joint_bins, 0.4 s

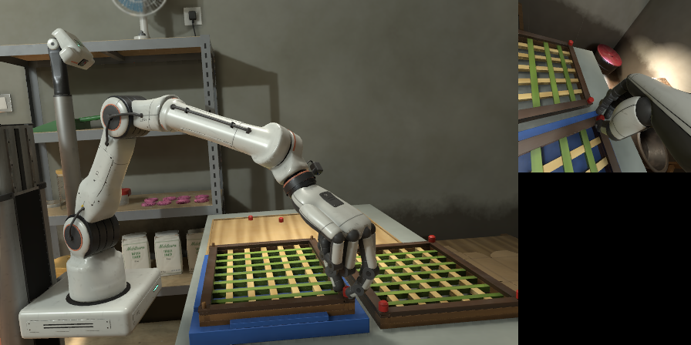R joints 27 24 82 -23 43 8, 703 -334 846, 1 -1 -100, 78 -63 1, 11, tips 22 50 177, 34 82 178, 9 82 178, -14 58 83, -31 57 76. Torso joints 291. Base. Camera 593 -1077 1171, -6 99 -14, 100 5 -6

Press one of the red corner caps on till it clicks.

127 126 127 127 132 127 45 128 122 128 128 134 128 128 134 128 128 127 130 128 127 130 128 128 128 128
